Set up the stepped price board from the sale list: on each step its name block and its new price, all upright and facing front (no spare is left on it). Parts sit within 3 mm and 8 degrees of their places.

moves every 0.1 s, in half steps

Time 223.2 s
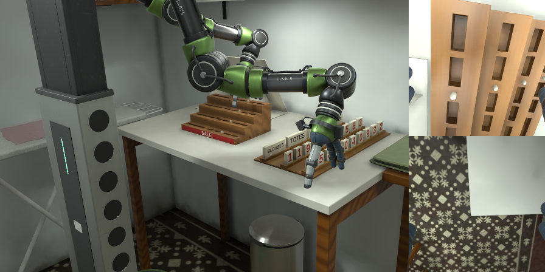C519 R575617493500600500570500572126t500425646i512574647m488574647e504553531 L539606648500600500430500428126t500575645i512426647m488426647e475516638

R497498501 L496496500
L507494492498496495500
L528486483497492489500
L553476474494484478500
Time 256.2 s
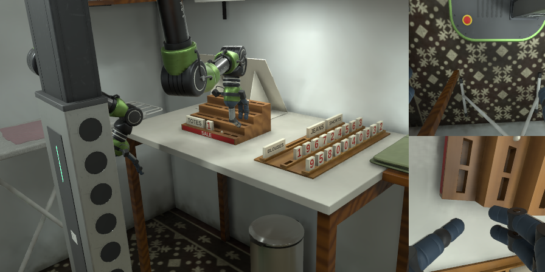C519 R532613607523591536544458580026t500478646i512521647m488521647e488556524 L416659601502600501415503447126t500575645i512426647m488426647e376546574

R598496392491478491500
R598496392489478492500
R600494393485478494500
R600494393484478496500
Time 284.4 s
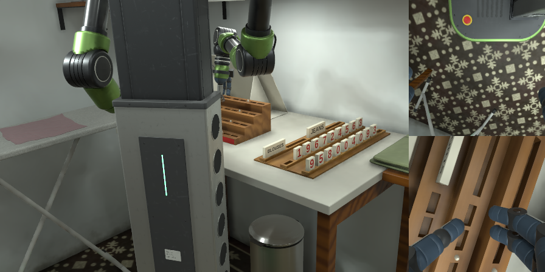C519 R519601654503589546529455585025t500478645i512521646m488521647e540553559 L443659569501600502459502409126t500575645i512426647m488426647e424546525

R578496461511456483500
R576496462511456481500
R576496462509456480500
R576496462507458479500
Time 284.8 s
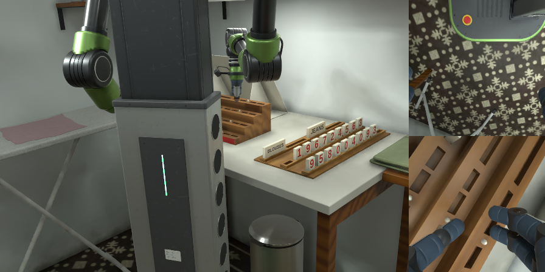C519 R531601649499585552503448585025t500478645i512521646m488521647e544555550 L443659569501600502459503409126t500575645i512426647m488426647e424546525

R576496462504458477500
R578496463501458478500
R578496463497458476500
R578496461495458477500
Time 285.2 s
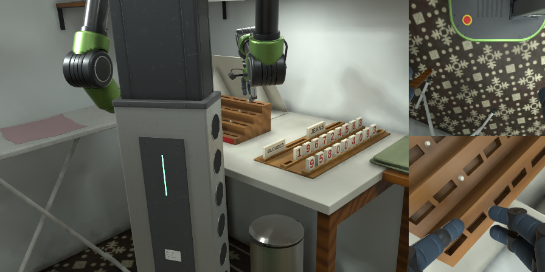C519 R543600643496585553477448582025t500478645i512521646m488521647e546556543 L443659569501600502459503409126t500575645i512426647m488426647e424546525

R578496461490458476500
R578496461487458477500
R578494461486458476500
R581496460485460478500
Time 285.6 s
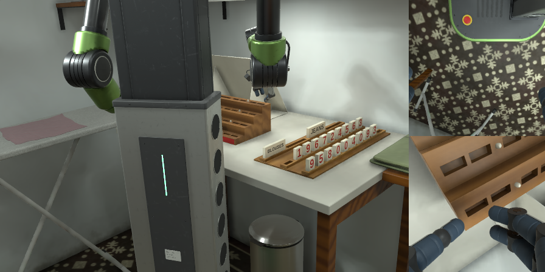C519 R556599637495588547452457576025t500478645i512521646m488521647e547557539 L443659569501600502459503409126t500575645i512426647m488426647e424546525

R584498459485460478500
R585502458482460479500
R581510460479462480500
R575518464473466483500
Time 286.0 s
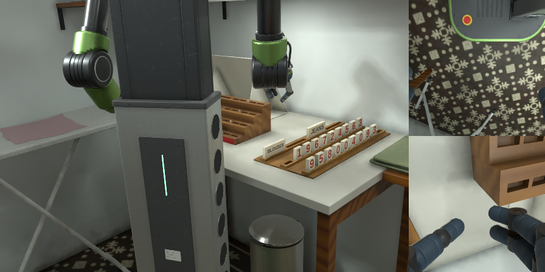C519 R569600631496593538432470566025t500478645i512521646m488521647e547557537 L443659569501600502459503409126t500575645i512426647m488426647e424546525

R559528471467474486500
R546534479463478489500
R527536488462484490500
R516536493464488494500
